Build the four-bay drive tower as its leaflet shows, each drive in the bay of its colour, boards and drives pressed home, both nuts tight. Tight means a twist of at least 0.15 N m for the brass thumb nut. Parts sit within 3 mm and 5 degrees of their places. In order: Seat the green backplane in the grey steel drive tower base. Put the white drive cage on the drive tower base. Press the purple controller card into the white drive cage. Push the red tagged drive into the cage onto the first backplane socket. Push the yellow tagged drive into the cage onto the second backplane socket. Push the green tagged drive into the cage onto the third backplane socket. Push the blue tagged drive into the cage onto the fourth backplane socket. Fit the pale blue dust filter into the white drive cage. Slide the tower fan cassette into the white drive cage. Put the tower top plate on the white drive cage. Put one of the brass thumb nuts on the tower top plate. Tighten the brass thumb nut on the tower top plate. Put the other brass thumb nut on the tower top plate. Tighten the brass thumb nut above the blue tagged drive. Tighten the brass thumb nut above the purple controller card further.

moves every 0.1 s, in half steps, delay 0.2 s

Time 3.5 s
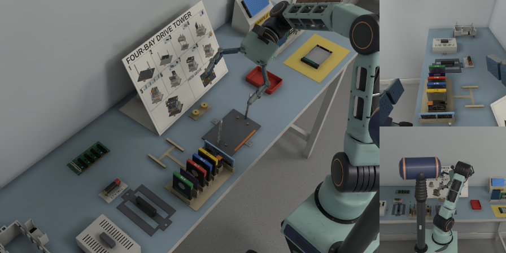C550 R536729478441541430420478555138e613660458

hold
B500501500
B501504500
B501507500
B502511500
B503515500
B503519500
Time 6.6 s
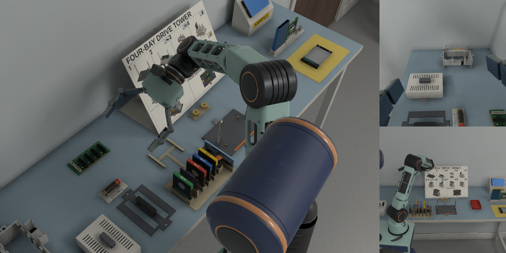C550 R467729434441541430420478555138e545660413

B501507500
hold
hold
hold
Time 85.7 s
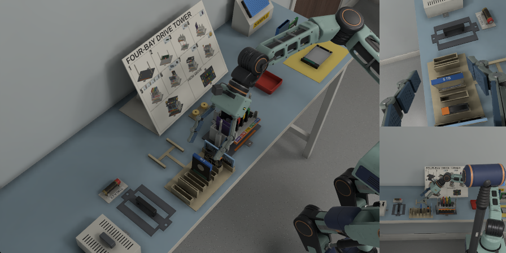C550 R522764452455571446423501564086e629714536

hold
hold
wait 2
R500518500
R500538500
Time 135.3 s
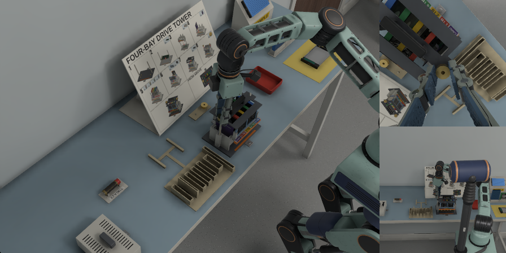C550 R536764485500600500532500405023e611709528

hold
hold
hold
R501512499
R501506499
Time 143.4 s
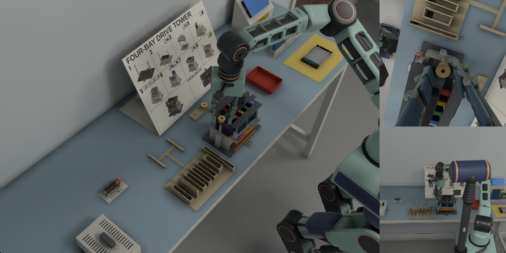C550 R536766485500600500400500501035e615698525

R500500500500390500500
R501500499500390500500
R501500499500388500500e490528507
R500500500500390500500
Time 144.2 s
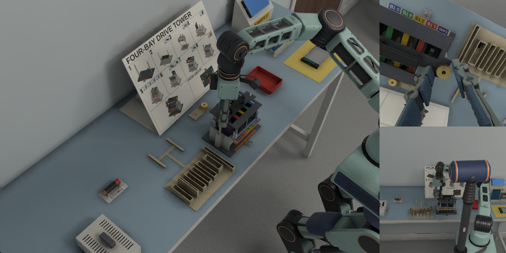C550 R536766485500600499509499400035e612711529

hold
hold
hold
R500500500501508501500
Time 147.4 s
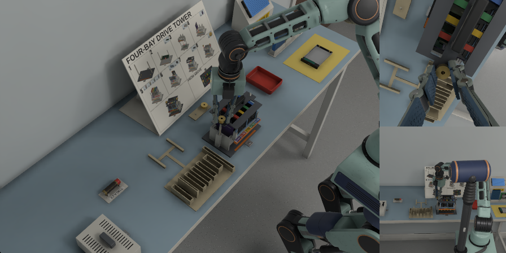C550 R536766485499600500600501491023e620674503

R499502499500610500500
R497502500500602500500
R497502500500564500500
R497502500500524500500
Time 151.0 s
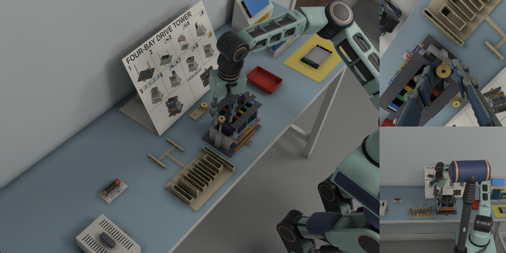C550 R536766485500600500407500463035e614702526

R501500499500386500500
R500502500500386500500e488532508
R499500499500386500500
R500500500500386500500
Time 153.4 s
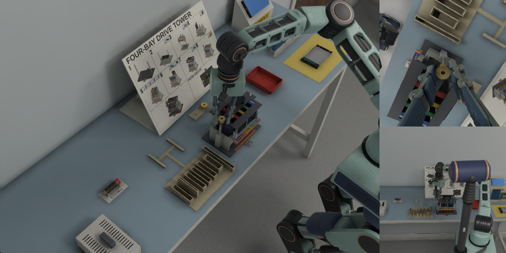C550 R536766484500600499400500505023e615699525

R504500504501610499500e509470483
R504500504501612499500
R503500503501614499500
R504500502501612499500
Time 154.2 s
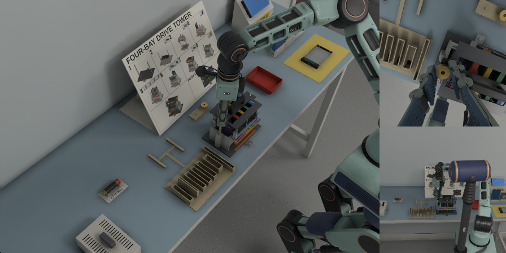C550 R536767484499600499517501599023e618685516

R503500500501610499500
R503500500500612497500
R501500499499610499500
R501500499500610500500
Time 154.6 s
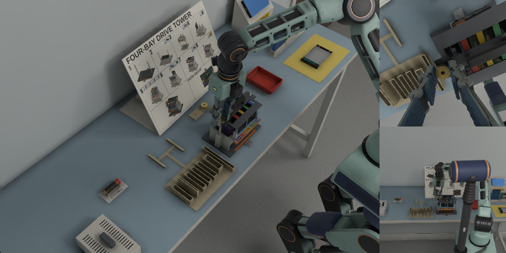C550 R536767485499600500584501554023e619678509

R501500499501612499500e500482470
R499500499500610500500
R499500499499612499500
R499500499500610500500
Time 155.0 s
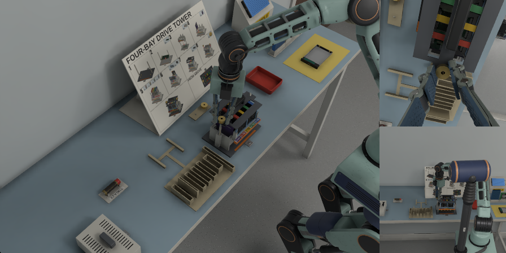C550 R536767485500600500597500474023e620673502

R499500499500586500500
R497500500500540500500
hold
hold
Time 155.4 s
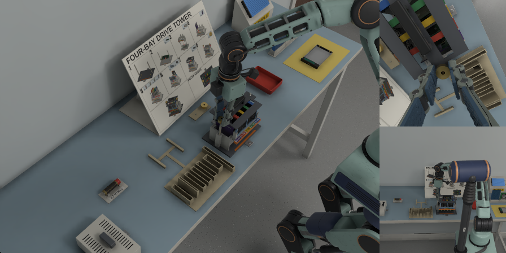C550 R537767485500600500552500414023e620670496

R497500500500500500511
hold
hold
hold
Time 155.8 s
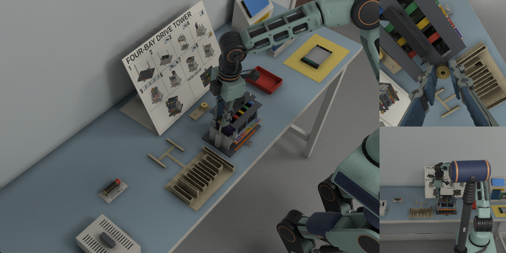C550 R536767484500600500547500412026e620670495

R500500500500490500500
R500500500500450500500
R500500500500408500500
R501500501500390500500
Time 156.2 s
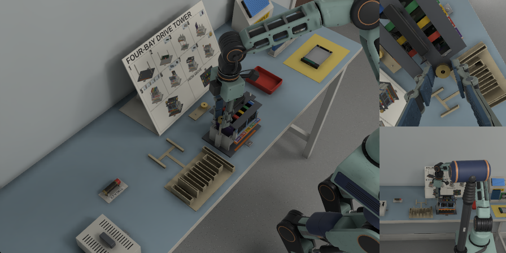C550 R536767484500600500550500413034e619670496

R500500500500384500500
R500500500500384500500
R500500500500384500500e500526541
R500500500500384500500
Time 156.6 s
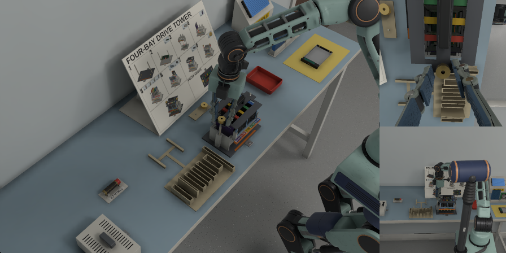C550 R536767484500600500596500472034e619673502

R501502501500386500500
R501500499500384500500
R500500500499384501500
R500500500500384500500
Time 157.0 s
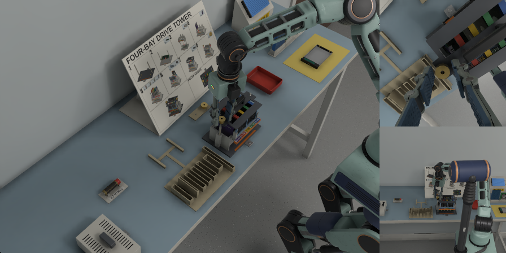C550 R536767485500600500583500556034e619679510

R500502500500386500500
R500500497500384500500e494538532
R501500501500384500500
R501500501500384500500
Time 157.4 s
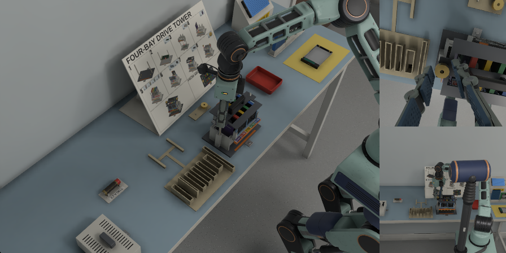C550 R536767484500600500510500600034e618685516

R500500500500386500500
R500500500500384500500
R500500500500384500500
R500500500500384500500e491538519
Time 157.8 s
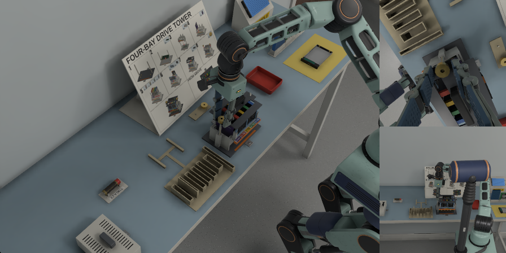C550 R536766485500600500430500571034e616693522

R500502500500384500500
R500502500500382500500
R501500499500384500500
R501500499500384500500e491532511
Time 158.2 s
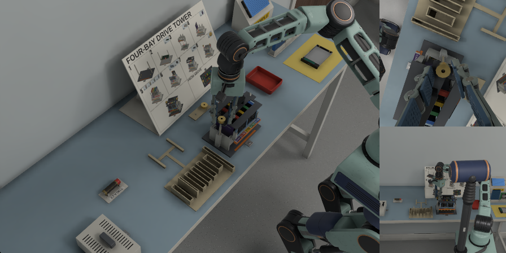C550 R536766485500600500400500493034e614701526

R500500500500384500500
R500500500500386500500
R500500500500386500500e490530507
R500500500500384500500
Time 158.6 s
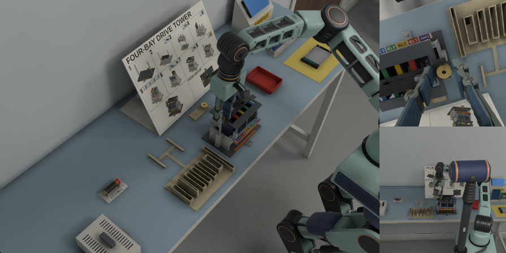C550 R536766485500600500442499418034e613707528

R500500500500390500479
R500500500500434500500
R499500499500476500500
hold
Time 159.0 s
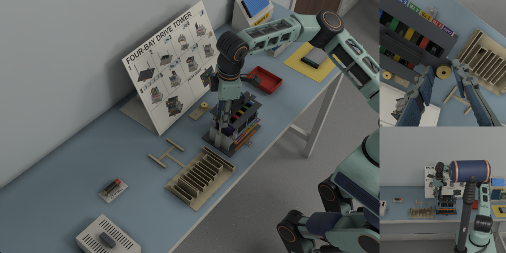C550 R536766485500600499523499403033e611713529

hold
hold
R500500500501508501500
R500500500500546500500e501494499
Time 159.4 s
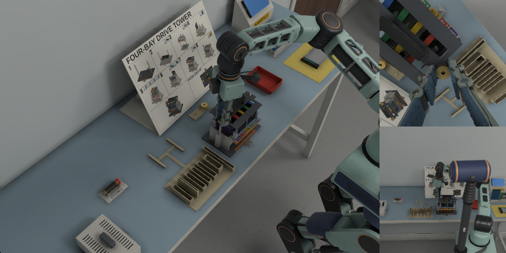C550 R537766485500600499533499406023e611713529

R499500501500588500500
R499500501500608500500
R499500501501612499500e507474493
R499500501501610499500
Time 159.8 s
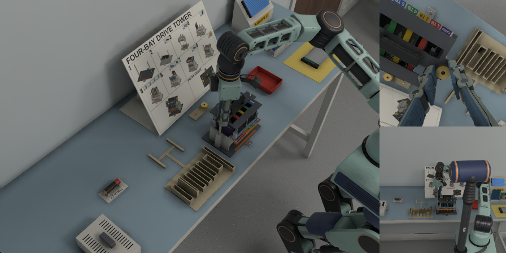C550 R537766484500600499500499400023e611711529

R498500504500612500500
R498500504500612500500e509474492
R500500506501612499500
R500500506501612499500
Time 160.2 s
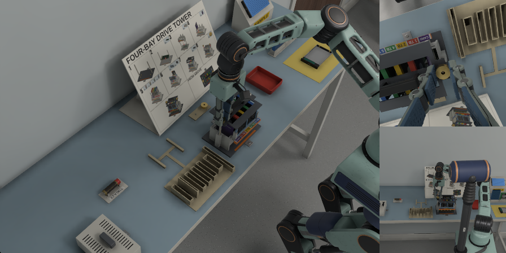C550 R536766484500600499427499432023e613705527

R501500504501612499500e509470489
R503502506501612499500
R503502506501612499500
R503502506501612499500
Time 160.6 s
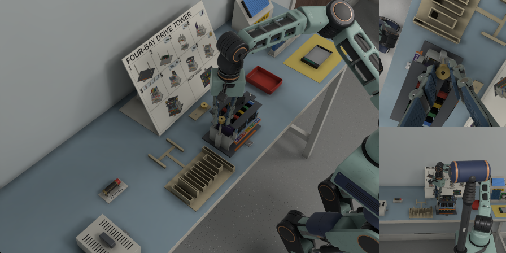C550 R536766484499600499400499509023e615699525

R504502504500612497500e505470482
R504502504500610497500
R504502504500612497500
R506502503500612497500
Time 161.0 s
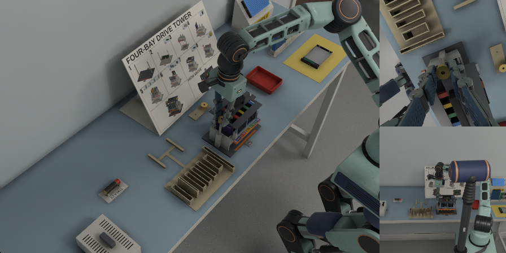C550 R536766484499600499440500580023e617692522

R506502503500612497500
R504502502500610497500e504474475
R506502500500610497500
R506502500499612499500
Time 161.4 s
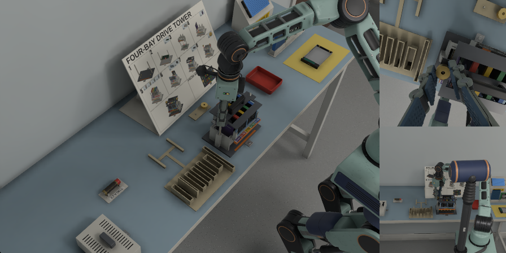C550 R536767484499600500520500598023e618684516

R504502499499610499500
R504502499499610499500
R503502497499612499500
R501502499499612499500
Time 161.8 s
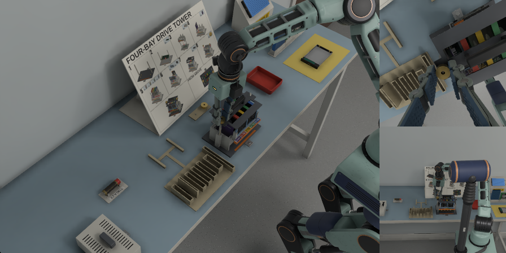C550 R536767485499600500585501552023e619679510

R500502497499610499500
R500502497499610499500e498484472
R499502499499610499500
R497502497499612499500
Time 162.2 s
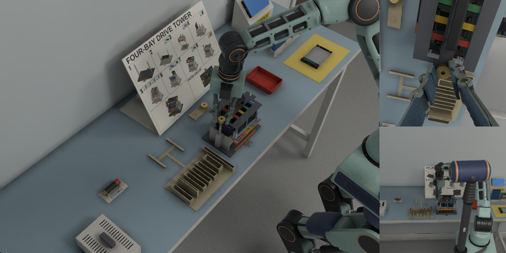C550 R536767485499600500596501471023e620673502

R497502497499602499500
R496500498500564500500
R496500498499522501500
hold
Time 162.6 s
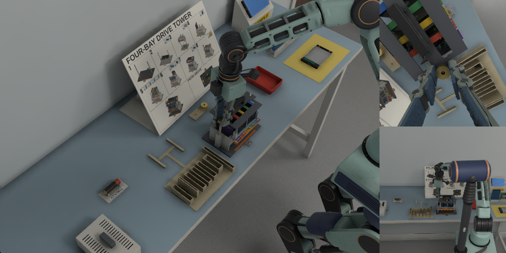C550 R537767485500600500545500411023e620670495

hold
R496502501
R496504501500500500512
hold
R497504500499498501500
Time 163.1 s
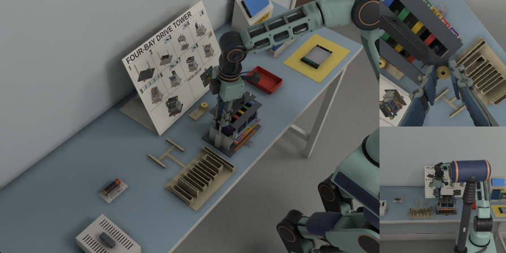C550 R537767485500600500535500406023e620669494

R500500500
hold
hold
R500478500
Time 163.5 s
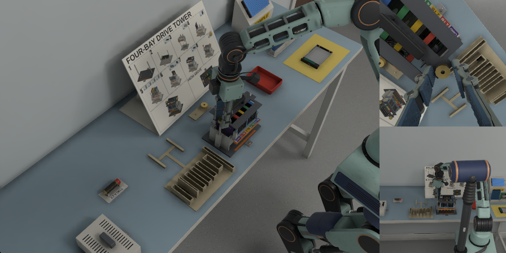C550 R536767484500600499536500407035e620670495

R499456501500498500503
R498450507500490500500
R496460517500476500500
R491478535500452500500
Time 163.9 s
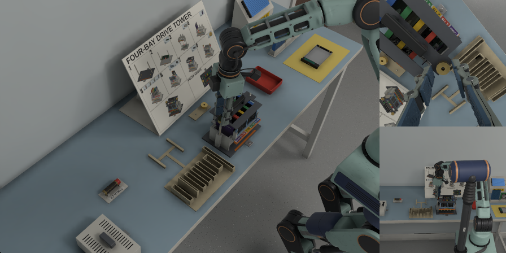C550 R536762485500600499536500407035e621668494

R485494552501430499500
R481502566501412499500
R481502569501404501500e490538555
R483500573501400501500
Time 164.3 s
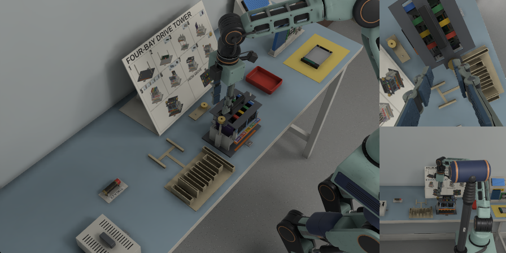C550 R534757492500600500566500424038e621671498

R483500573500402500500
R480502570500402500500
R481502571501402501500
R485500560501414501500
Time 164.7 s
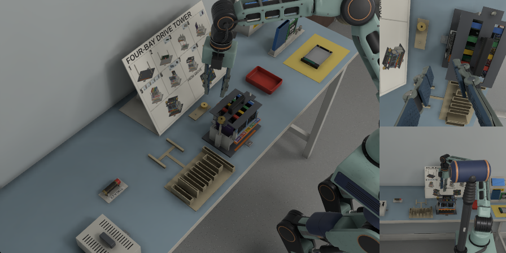C550 R530757507500600500599500487038e618679509

R486500550501428501500
R488504541501444501500
R491510532500454500500
R493524528501462499500
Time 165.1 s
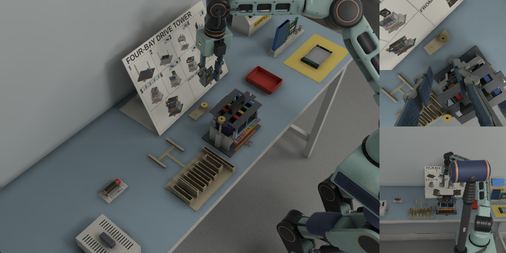C550 R526757521500600500587500550038e614688516

R492546524503466500500
R495568515501478501500
R498582507500490500500
R500586503
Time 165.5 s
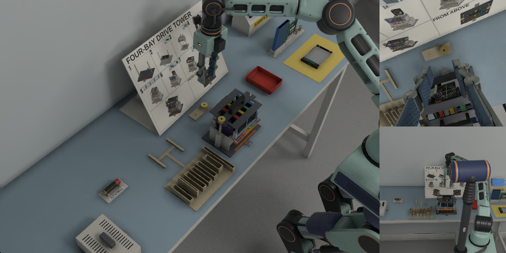C550 R524763527500600500567500574038e612694519

R500584500
R500568500
R500550500
R500526500
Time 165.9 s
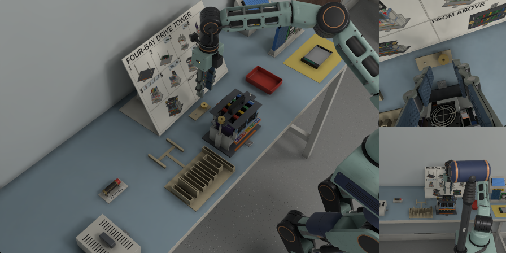C550 R524781528500600500564500577038e611700523

hold
hold
hold
R501516499
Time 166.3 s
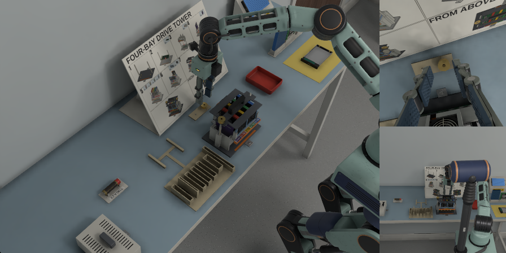C550 R524788528500600500564500577038e611702524

R504534496
R503540497
R501534499
R500526500
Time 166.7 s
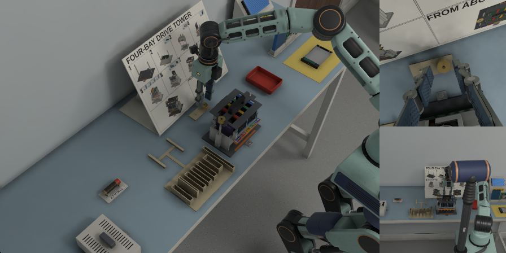C550 R525792528500600500564500577038e611703525

R500520500
R500512500
hold
R500502500500500500462
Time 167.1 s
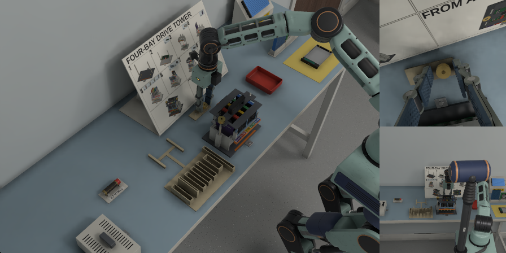C550 R525798527500600500564500577038e610706525

hold
hold
hold
hold
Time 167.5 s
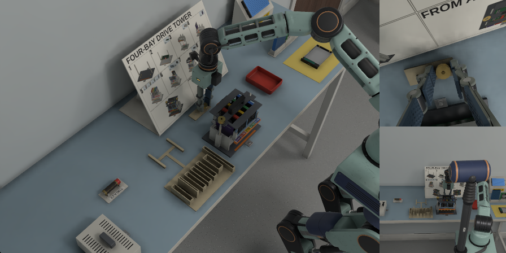C550 R525798528500600500564500577024e610706526

hold
hold
hold
R500480500
R500456500
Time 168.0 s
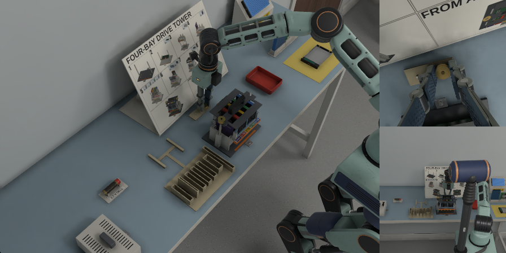C550 R525798528500600500564500577023e610706525

R500430500
R500414500
R500400500500500500500
R501392499
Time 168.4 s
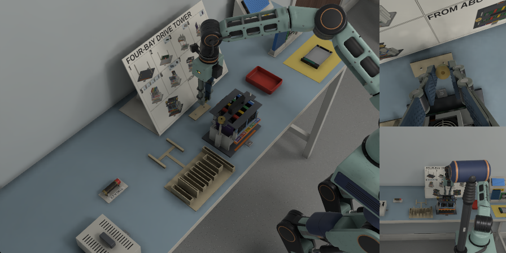C550 R525787527500600500564500577023e611702524

R503400500500494500500
R503410497500486500500
R507436496501476499500
R510460496501466499500
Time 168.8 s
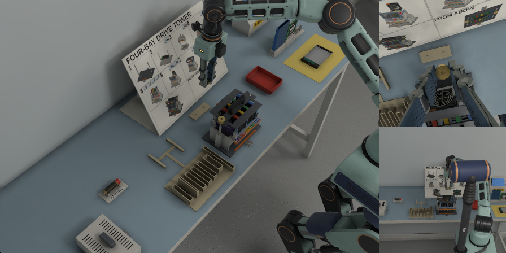C550 R525765527499600500561501579023e613694520

R514482495500458500500
R517496495499452499500
R522500494499434499500
R526502490500416500500
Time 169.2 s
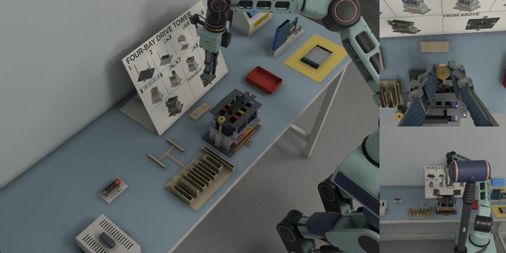C550 R528757526500600500538500593023e615691519

R532500490500404500500e533504527
R533500489500400500500e533508530
R532502490499400499500
R533500489499398499500
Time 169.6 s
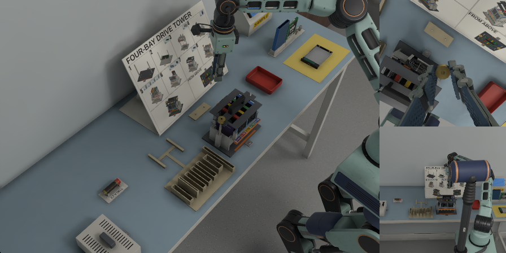C550 R534757524499600501474499597023e621691524

R533500489499398499500
R533500489500398500500
R532500487500396500500
R533500489499396499500
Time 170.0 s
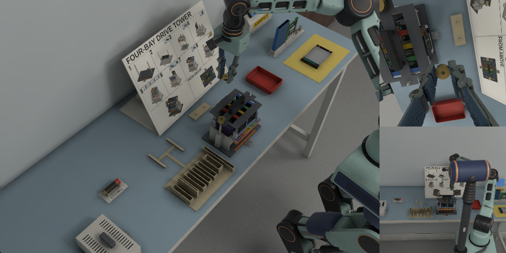C550 R541757522500600500414500551023e628692529

R533500489499398499500e523524525
R533502489499396499500e523526525
R533500489500398500500e520524522
R530500489500400500500e519524521
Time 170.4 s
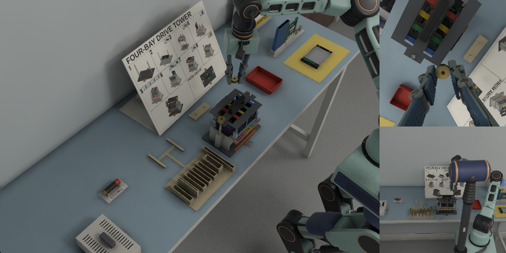C550 R548757520499600500403499475023e634696535

R533500489500398500500e516526521
R533502489500400497500e515528519
R529502490500408497500
R524500491499418499500
